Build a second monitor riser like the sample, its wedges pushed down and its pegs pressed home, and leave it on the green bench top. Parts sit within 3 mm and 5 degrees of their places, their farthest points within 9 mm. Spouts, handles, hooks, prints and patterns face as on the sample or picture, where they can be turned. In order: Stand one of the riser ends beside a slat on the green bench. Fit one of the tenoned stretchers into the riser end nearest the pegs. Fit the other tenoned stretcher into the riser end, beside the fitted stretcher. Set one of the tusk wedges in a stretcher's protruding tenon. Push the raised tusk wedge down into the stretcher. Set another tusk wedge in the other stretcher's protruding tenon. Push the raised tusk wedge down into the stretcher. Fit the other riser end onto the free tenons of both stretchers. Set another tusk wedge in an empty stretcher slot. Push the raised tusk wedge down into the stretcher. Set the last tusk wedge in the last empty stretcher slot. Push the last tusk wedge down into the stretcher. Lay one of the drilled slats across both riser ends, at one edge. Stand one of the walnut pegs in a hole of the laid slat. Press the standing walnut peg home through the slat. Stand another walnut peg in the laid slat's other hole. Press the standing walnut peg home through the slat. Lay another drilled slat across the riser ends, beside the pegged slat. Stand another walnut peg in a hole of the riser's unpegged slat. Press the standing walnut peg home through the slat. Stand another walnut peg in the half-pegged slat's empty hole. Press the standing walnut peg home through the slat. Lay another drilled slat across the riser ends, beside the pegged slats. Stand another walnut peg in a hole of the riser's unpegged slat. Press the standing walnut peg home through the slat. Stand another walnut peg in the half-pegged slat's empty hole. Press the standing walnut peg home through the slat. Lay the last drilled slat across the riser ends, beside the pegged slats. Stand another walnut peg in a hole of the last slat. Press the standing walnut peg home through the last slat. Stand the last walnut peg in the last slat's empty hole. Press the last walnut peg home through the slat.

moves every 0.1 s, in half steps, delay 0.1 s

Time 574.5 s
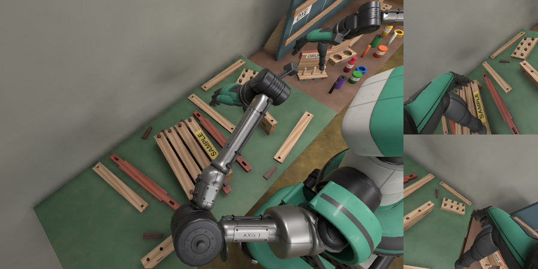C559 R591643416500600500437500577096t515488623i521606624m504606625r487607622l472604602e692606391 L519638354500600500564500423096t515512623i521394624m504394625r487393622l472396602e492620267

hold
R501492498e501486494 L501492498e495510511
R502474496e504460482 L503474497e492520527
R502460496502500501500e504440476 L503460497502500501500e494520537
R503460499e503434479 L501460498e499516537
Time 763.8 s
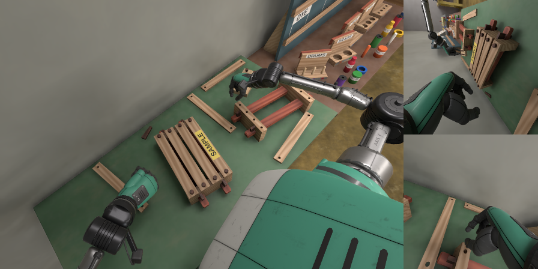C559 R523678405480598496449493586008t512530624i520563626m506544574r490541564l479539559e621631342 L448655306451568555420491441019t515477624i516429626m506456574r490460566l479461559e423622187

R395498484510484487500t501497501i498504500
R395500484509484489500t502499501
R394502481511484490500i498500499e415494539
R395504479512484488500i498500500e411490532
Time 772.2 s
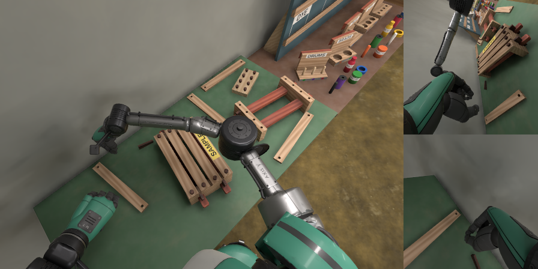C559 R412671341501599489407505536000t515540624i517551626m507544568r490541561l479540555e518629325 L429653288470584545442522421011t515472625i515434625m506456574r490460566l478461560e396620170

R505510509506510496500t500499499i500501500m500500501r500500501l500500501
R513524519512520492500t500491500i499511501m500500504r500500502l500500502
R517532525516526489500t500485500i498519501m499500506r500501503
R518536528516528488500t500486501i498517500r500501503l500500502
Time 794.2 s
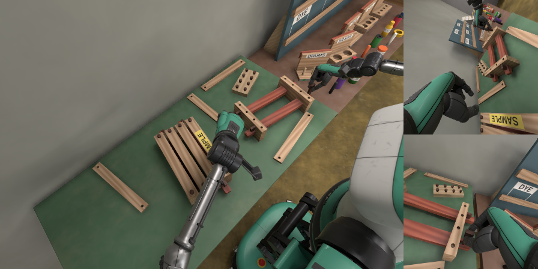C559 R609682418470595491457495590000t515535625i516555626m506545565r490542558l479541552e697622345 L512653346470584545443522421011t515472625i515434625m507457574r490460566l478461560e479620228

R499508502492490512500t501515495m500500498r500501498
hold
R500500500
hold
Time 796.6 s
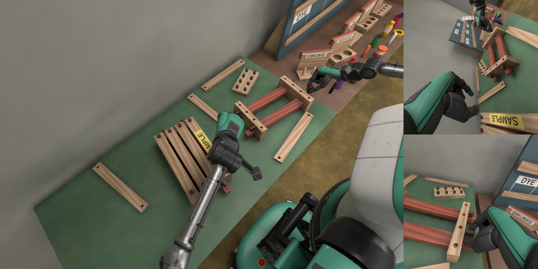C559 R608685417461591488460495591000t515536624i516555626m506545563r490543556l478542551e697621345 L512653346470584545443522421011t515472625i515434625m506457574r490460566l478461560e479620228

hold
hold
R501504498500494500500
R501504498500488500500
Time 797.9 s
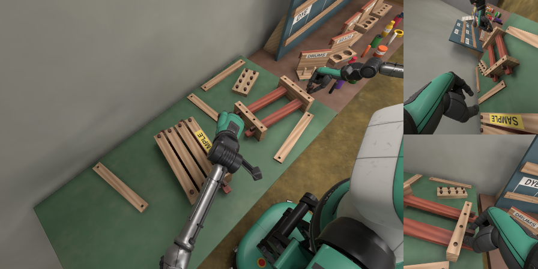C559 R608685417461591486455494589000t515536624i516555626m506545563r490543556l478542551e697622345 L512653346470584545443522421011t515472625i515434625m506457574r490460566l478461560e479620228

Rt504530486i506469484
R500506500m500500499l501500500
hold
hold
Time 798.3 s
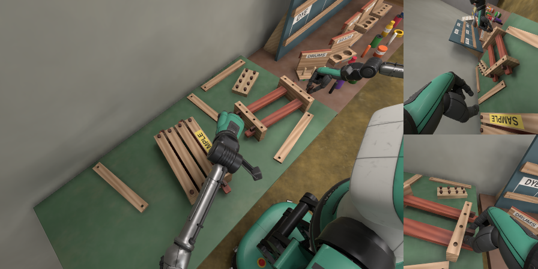C559 R608685417461591486455494589000t516537624i517555626m506545563r490543556l478541551e697622345 L512653346470584545443522421011t515472625i515434625m506457574r490460566l478461560e479620228

hold
R501506498
R502508496
R502512496
R502514496498498499500
R503518497
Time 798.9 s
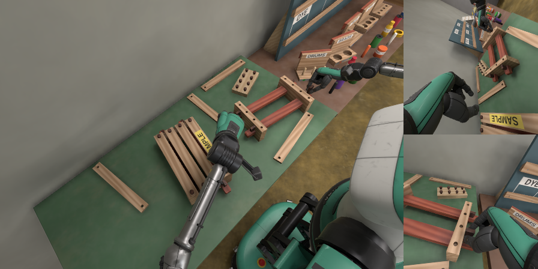C559 R608685417461591487455494589000t516538624i517555626m506545563r490543556l478541551e697622345 L512653346470584545443522421011t515472625i515434625m506457574r490460566l478461560e479620228

R503520499
hold
hold
R501504498500500500500t503522491i504475489
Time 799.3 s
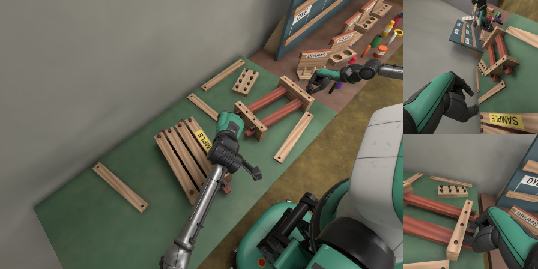C559 R608687417461591486454494589000t515538624i517555626m506545563r490543556l478541551e697622346 L512653346470584545443522421011t515472625i515434625m507457574r490460566l478461560e479620228

R500502500t501508498i501491497
R499500502t500499500i500501500
Rt500499500i500501500
R498490499501496494500t500499500i500502500
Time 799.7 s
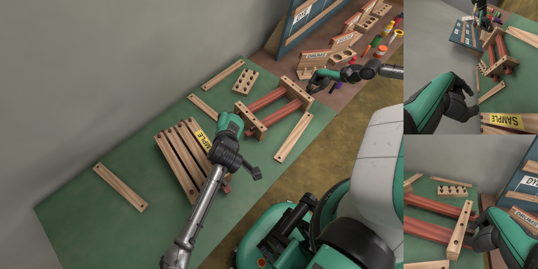C559 R608687417461591486455494589000t515536624i516556627m506545563r490543556l478541551e697622346 L512653346470584545443522421011t515472625i515434625m506457574r490460566l478461560e479620228

R498478499504492486500t500498500i500502500
R497472501505492485500t500495499i499506499m500500502r500499501l500499501
R497470501503492484500t500495500r500500503l501498503
R497472501503492484500t500497500i499504499m500499507r500499504l500498505
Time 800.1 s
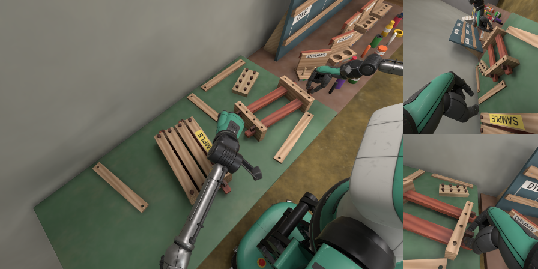C559 R608684417469594486450496587004t515534624i516559626m506545563r490543556l478541551e697621347 L512653346470584545443522421011t515472625i515434625m507457574r490460566l478461560e479620228

R497476501503492484500t500503501i500494500m500499510r500498509l500499508
R497484501t500506500i500494500
R499492502t500506500i500493500
Rt500506500i501493500
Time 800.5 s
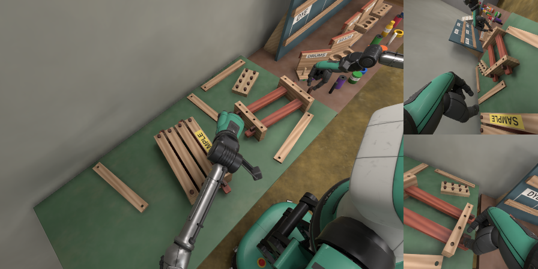C559 R608679417479597487446500584005t515532625i516560626m506543572r490541563l478539558e695621349 L512653346470584545443522421011t515472625i515434625m507457574r490460566l478461560e479620228

Rt500505500i501494500
Rt500505500i501495499
Rt500503499
Rt500508497i501492497m500500499r500500499l501500499
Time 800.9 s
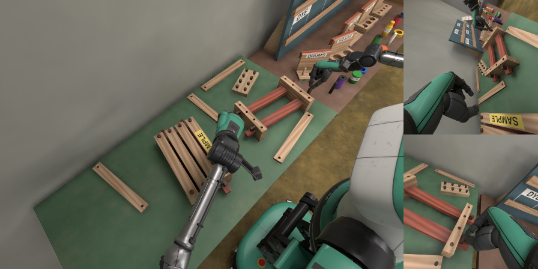C559 R608678418479597486446500584000t515539625i517552626m506544574r490540566l478539560e695621349 L512653346470584545443522421011t515472625i515434625m506457574r490460566l478461560e479620228

Rt500504499i500499500r500500498l501500498
Rt500505499r500500499
hold
Rt501507498i501496499m500500499r500500499
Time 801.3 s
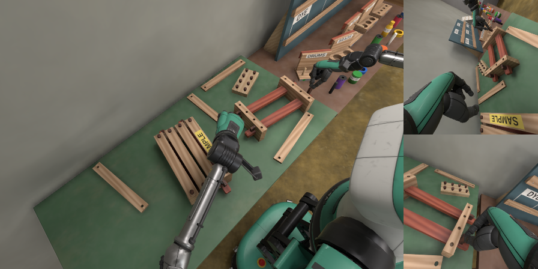C559 R608678418479597486446500584000t515538625i517550625m506544573r490540565l479539559e695621349 L512653346470584545443522421011t515472625i515434625m506457574r490460566l478461560e479620228

Rt501507498i501495498m500500497r500500498l500500498
R500502500m500500497r500500497
R500506500t501506498m500500497l500500498
R501512498m500500498r499501498l500501498e499508502
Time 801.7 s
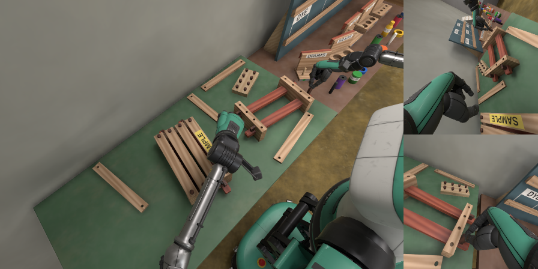C559 R608679418479597486446500584000t515541625i517552625m506544570r491540562l479539557e695621349 L512653346470584545443522421011t515472625i515434625m506457574r490460566l478461560e479620228

R503516499t501507498i501493498
R503522497t502522491i504477490
R502528496t505535481i508463478m500500498r500501498l500500499
R502534496t506538477i509459473m500500497r500501497l500500498
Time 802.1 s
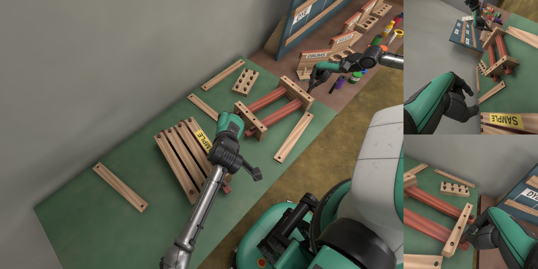C559 R608679417479597487446499584000t515544624i517552626m506544569r490541561l478541555e696622349 L512653345470584545443522421011t515472625i515434625m506457574r490460566l478461560e479620228

R503540497m500500497l500501498
R503542497t506537478m500500497r500501497l500501498
R503542497t506536479m500500497l500501498
Rt505533481i508462477m500501498r500501498
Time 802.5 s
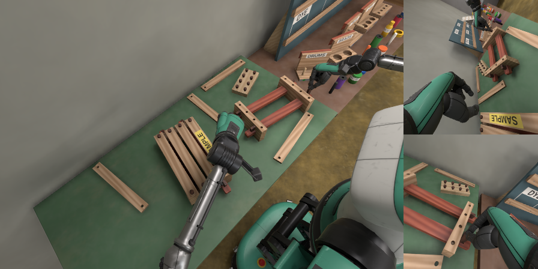C559 R608682417478597488446499584000t514545623i517552626m506544565r490542557l478541552e696622349 L512653345470584545443522421011t515472625i515434625m506457574r490460566l478461560e479620228

Rt505530484i507465480
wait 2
R503534499r500500501
R505540498t505531483i507464479
R505544498t505532482i507463478
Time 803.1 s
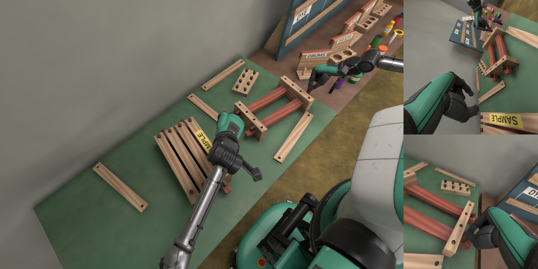C559 R608683417478597488446498584000t514545623i517552626m506545563r490543556l478542551e696622349 L512653345470584545443522421011t515472625i515434625m506457574r490460566l478461560e479620228

R505544498
R505546498
R505546498i507463478
hold
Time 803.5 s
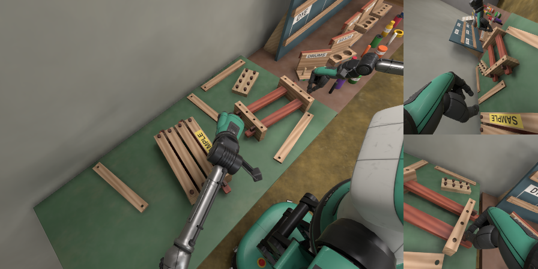C559 R609686417478597488446498584000t515545623i517552626m506545563r490543557l478542551e695622349 L512653345470584545443522421011t515472625i515434625m507457574r490460566l478461560e479620228

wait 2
Rt506531483i507464479
R505526498
R504510500
R504490500499498497500t506530484i507465480
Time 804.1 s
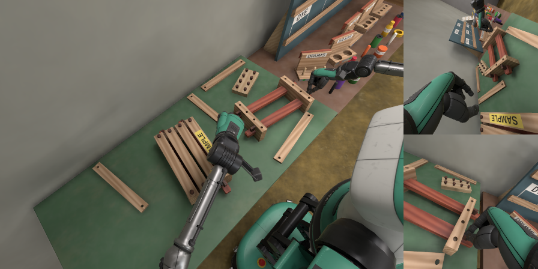C559 R609688417478597488446498584000t513545623i517552626m506545563r490543557l478542551e695622349 L512653345470584545443522421011t515472625i515434625m506457574r490460566l478461560e479620228

R502470501t509536478i509458471
R500458500502500501500t508526487i506470484r500500499
R499472497t507508497i502489495m500500501r500499500l501499501
R500490500t507492505i498513506m500498505r500499503l501498503
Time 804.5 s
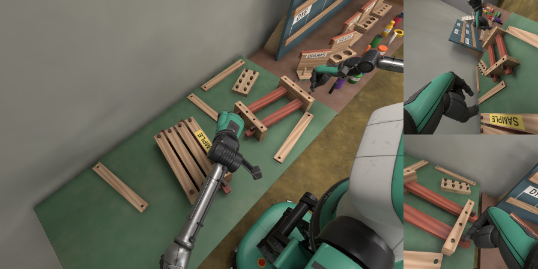C559 R609684417479597487445499584000t509553620i519536620m506545563r490543557l478542551e696621348 L512653346470584545443522421011t515472625i515434625m506457574r490460566l478461560e479620228

Rt507495504i499508504m500498506r500498505l501498504
Rt511530482i506475481m500499503r500500502l500500502
R500500500t507492503i498510504
Rm500500503r500500501l500500501
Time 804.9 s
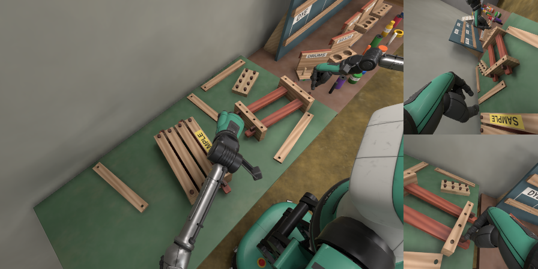C559 R609682417479597488446499584000t508552621i519538621m506544567r490541561l479540555e696621348 L512653346470584545443522421011t515472625i515434625m507457574r490460566l478461560e479620228

Rt506489505i498515506m500499505r500499503l501499503
Rm500499506r500499504l501499504 Lt500507501i500494501m499500506
Rt506493503i499510503r500499504 Lt500520502i502480502m498492527
Ri500509503m500500503l500500502 Lt500528501i506468501m497466546
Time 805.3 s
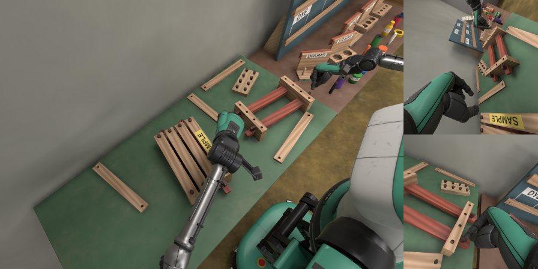C559 R609681417479597488446499584000t507548622i518543623m506544571r490541563l479539557e696621348 L512653346470584545443522421013t515473625i515433626m506457576r490460566l478461560e479620228

Rt506498501i500505502 Lt500529498i507469498m499444542
Ri501505502m500500499r500500498l500500499 Lt500520497i506482497m500451522
Rm500500497l500500497 Lt500512498i503491498m503472505
Rt505498501r500500497 Lt500507498m502487499
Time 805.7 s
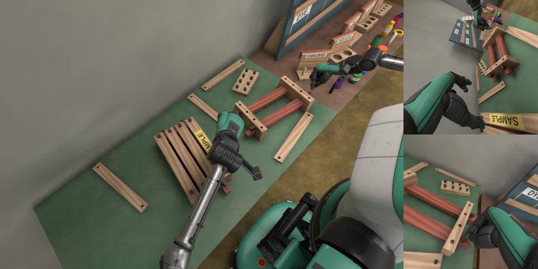C559 R609681417479597488446499584000t508549622i519543622m506544573r490540565l479539559e696621348 L512653346470584545443522421086t515505625i522400626m504408625r490460566l478461560e479620228

Rm500500497r500501498l500501498 Lt500504499m501492500
Rr500501498
Rt504497501i501505502m500500498l501501499 B500493500
Ri501505503 B500480500
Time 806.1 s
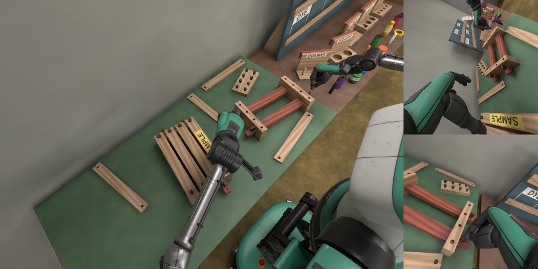C559 R609681417479597488446499584000t509549621i520542622m506544570r490541562l478540556e696621348 L512653346470584545443522421096t515512623i523395624m506394625r490460566l478461560e479620228

Rt503497501 B501467500
B501460500
R506506507499500502500i501504502 B501459500
B501464500
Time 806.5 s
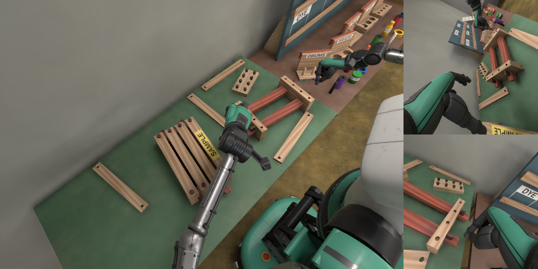C559 R618681426479597488446499584000t509549621i520544623m506544569r490541561l479540555e705621356 L520653355470584545443522421096t515512623i523394624m506394625r490460566l478461560e487620237

R496496494t502494502i501507503 B501475500
Rt502494502m500500502r500500502l500499502
Rm500500504r500499503l500499503
Rt502500500i501500500m500500502r500500502l500499502
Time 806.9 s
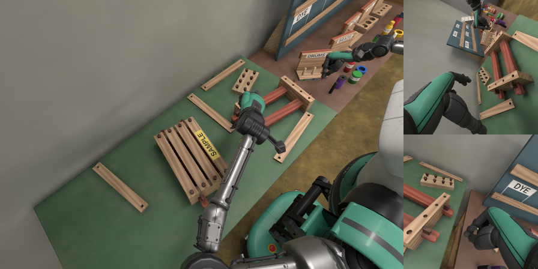C559 R626682435478597488446499584000t509547622i521546624m506544568r490541561l479540555e713621364 L529653364470584544443521421096t515512623i523394624m506394625r490460566l478461560e495620245

Rt502508497i501491497r500500499l500500499
Rt504523489i504476488m500500498
Rt506534480i505467478m500500497r500500497l500500498
Rt503510496i502489495m500500497r500500497l501501498
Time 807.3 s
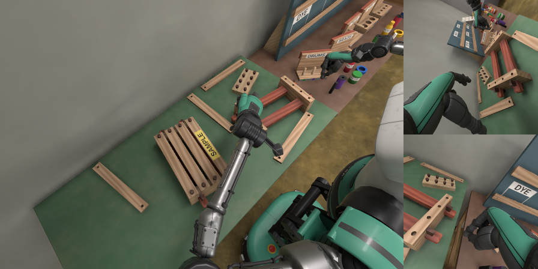C559 R625681433479597488446498584000t510550620i521543623m506544571r490541562l479540556e712621364 L528653362470584545443522421096t515512623i523394624m506394625r490460566l478461560e495620245

Rt504503499i504502501m500500497l501501498
Rt503498501i503507504m500500497r499500497l501501498
Rt503493503i503510505l500500498
Rt502489504i501513505m500500497r500501497l500500498
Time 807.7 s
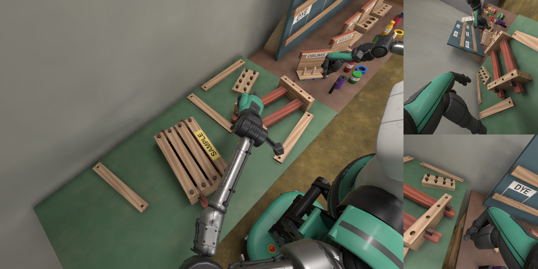C559 R625681433479597488446498584000t509554618i521538620m506545568r490541559l479541554e712621364 L528653362470584545443522421096t515512623i523394624m506394625r490460566l478461560e495620245

Rm500499499r500501500l500501500 Lt500495501i500503501m500501500
Rt501496501i499503501m500499501r500501502l500500501 L514510502499490497500t500489501i500511501m500507500
Rt501501500i500498500l500500502 L532522506498478490500t500484501i500516501m500512500
Rt503517493i502481492m500499502r500500502 L546532510495470487500t500486500m500512500
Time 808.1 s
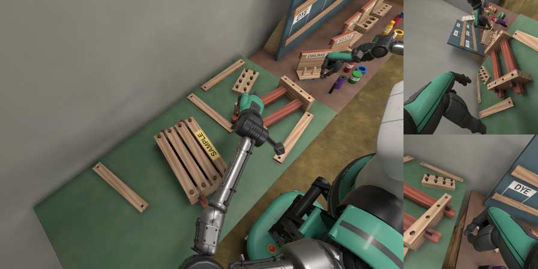C559 R625682433479597488446498584000t510545621i522550625m506545566r490541558l478541553e712621364 L529654363470585544445522419095t515507624i523399625m506396625r490460566l478461560e495620246

Rt505530483i506469481m501500500r499500500 L551534509495468487500t500487500i500511500m500512500
Rt505523488i507477486m500500497r500501497l500501498 L552534510498466486500t500488500i500512500m500512500
Rt504508497i504495497 L552534510498464484500t500492500m500512500
Rt504503500i501503502m500500497 L552536510498464486500t500495500i500505500m501510500
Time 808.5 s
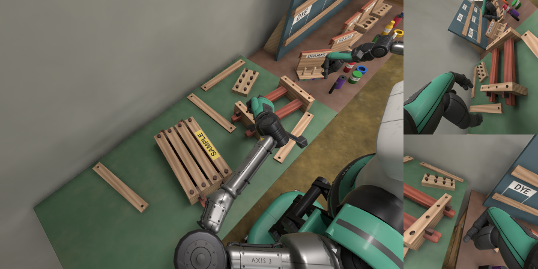C559 R625682434479597488446498584000t508555617i520533618m507545567r490541560l478541554e712621364 L538660364469589535465523409065t515492624i523414625m506410625r490460566l478461560e494621258

Rt503496503i503512507m500500497r500501498l500501498 L552536510496466485500i500502500m501505500
Rt503490504i503516508r500501498 L554536511496466485500m501500500e519508590
Rt502489504i503515507m500499498r500500499l501500499 L552536510496464485500t500501500m500501500
Rm500498502r500499503l501498502 L552536510496464485500t500499500i500501500m500502500
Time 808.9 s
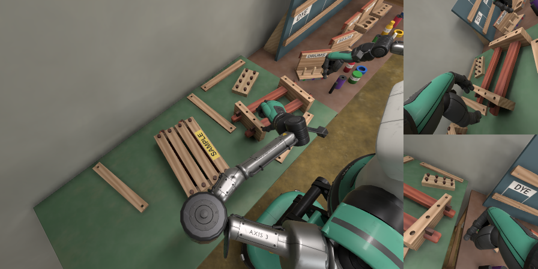C559 R625682433479597488446498584000t508552619i521541622m506546564r490543556l478542551e712621364 L551669366473593523496523403049t515485624i523421625m507420625r490460566l478461560e496624277

Rt502506498i502493497m500498504r500499504l501498504 L552536510496466485500t500500501m499501500
Rt505524488i504476486l501499503 L551536509496466485500t500499500m500501500
Rt507535479i504467477m500501500r499500500l501500500 L551536509496466485500
Rt506526483i506477483m500501498r499501498l500501498 L551536509498466486500
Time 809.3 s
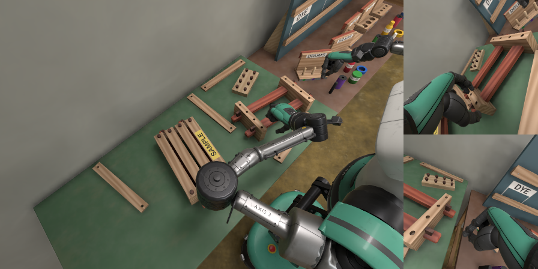C559 R625682433479597488446498584000t510552619i522540622m506544567r490542559l479540554e712621364 L563677368479597514524519405048t515485625i523422625m506421625r490460566l478461560e504630295

Rt506515493i507490493m500500497 L551536508498466486500e553530563
Rt504505499i503501501m500501498r500501497l500500498 L551536508496466485500e554532555
Rt504497502i503508505m500501498l500501498 L551536509496466485500e557536549
Rt503491504i502514507r500501498 L551536509496464485500
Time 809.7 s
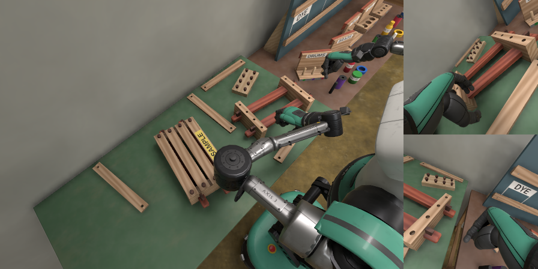C559 R625682433479597488446498584000t508556617i520533617m506547565r490543557l478541552e712621364 L574685369487599506550512414047t515484624i523422625m507422625r490460566l478461560e515637308

Rt502488505i502515507m500499498r500501498l500501499 L551538508496466485500
Rm500497500r500500501l501499501 L549534509497468488500
Ri500506502m500497502r500499503l501499502 L545532507497470488500
Rm500498503r500498504l501498503 L531522505498480490500
